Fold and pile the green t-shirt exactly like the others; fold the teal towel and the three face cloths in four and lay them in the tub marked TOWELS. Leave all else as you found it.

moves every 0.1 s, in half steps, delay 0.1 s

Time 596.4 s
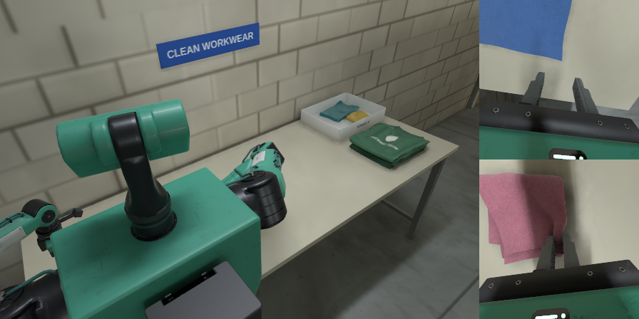C535 R452746447524596517558500419013e514661480 L339712419500600500556500417046e302648334

R512466506491500515500
R515464509489500516500
R517462512489498516500
R522460516489500516500e569458492
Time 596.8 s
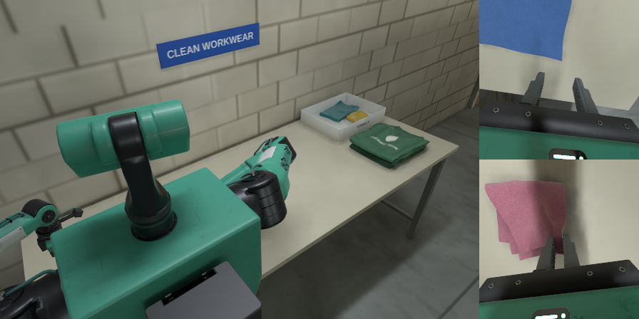C535 R454739448514598510558500418013e525655480 L339712419500600500556500417046e302648334

R526460520488500517500e577454486
R532464521486500518500
R536466523486500518500
R541470527486500518500
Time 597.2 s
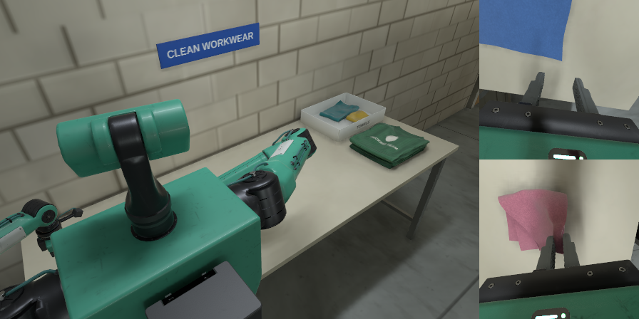C535 R459731452501600501558500419013e542646476 L339712419500600500556500417046e302648334

R542474531486500521500
R546480533486500521500
R547486532486500521500
R549494533488500520500
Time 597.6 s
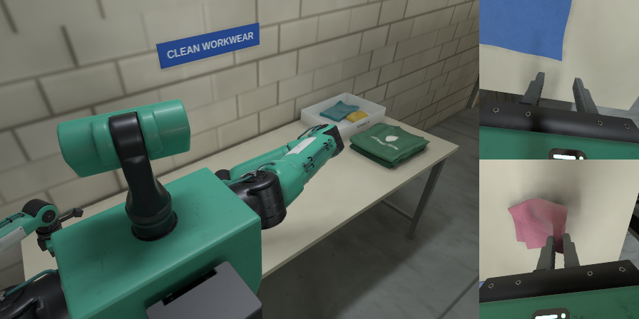C535 R469725459484598489558500419013e566636463 L339712419500600500556500417046e302648334

R547500532486500518500
R546506533486500518500
R543510530486498518500
R541516527488498517500
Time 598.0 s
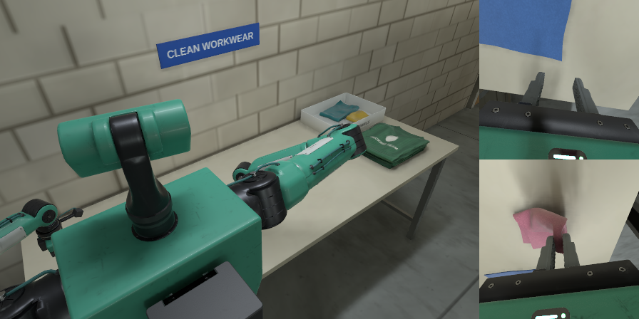C535 R478726465472594480558500418013e574633456 L339712419500600500556500417046e302648334

R540520525488500517500
R534522521489500516500
R530524520491500515500
R525526516491500515500
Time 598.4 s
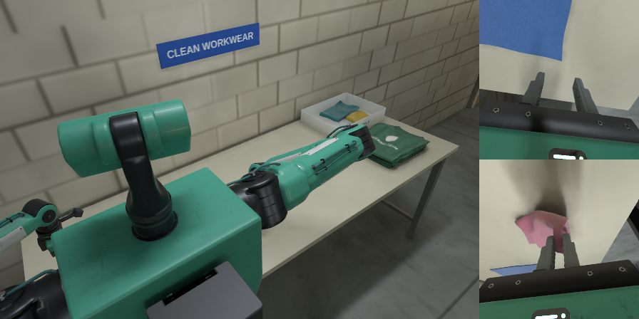C535 R486730471460587471558500418013e577631452 L339712420500600500556500417046e302648334

R524526514491500512500
R519524511493500511500
R515522506493500511500
R508512504
